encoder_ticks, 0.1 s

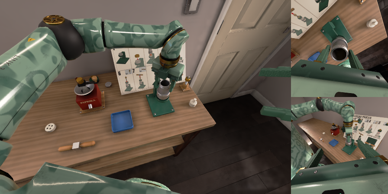R joints 23 39 23 132 -105 108 -63, 363 -222 1183, 27 90 -34, 96 -26 9, 110. L joints 100 9 -99 78 -116 99 16, 505 2 1006, 1 -1 -100, -39 -92 0, 57. Torso joints 351. Base. Camera 136 14 1380, 61 12 -78, 19 -98 0
2305,2492,2306,3549,848,3282,1335,110,3187,2145,926,2936,734,3175,2228,57,351,0,0,2048

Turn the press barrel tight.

2305,2492,2306,3549,848,3282,1335,110,3170,2144,950,2933,699,3204,2535,57,351,0,0,2048
